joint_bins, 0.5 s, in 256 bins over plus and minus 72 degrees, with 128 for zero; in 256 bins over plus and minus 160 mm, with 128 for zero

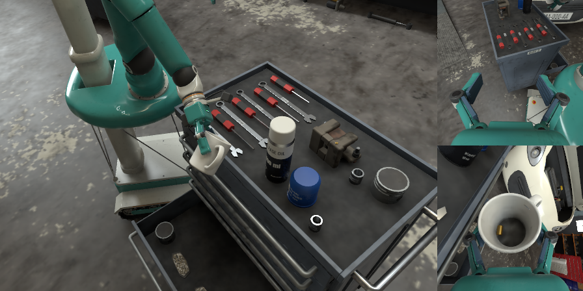R joints 50 -1 139 40 -46 88, 265 -624 929, 20 -85 -48, -37 -52 77, 76. L joints -8 2 126 55 45 65, 402 29 1044, 23 -84 -50, -97 -21 -10, 96. Torso joints 452. Camera 254 -1184 1574, 4 67 -74, 99 -12 -6

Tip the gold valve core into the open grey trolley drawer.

161 137 126 71 139 131 177 128 128 128 128 128 128 255 128
